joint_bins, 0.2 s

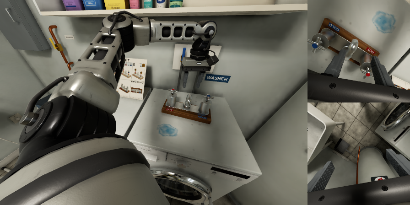R joints -12 133 39 94 -45 104 -151, 358 -310 420, 0 0 -100, 0 100 0, 110. L joints 124 50 -120 83 -69 89 -98, 489 324 243, 0 0 -100, -82 57 0, 54. Torso joints 438. Base. Head 55 38. Camera 90 70 475, 46 64 -61, 82 -58 0

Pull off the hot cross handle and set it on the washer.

128 128 128 128 128 128 128 255 121 138 124 112 121 126 127 124 128 128 128 128 128 128
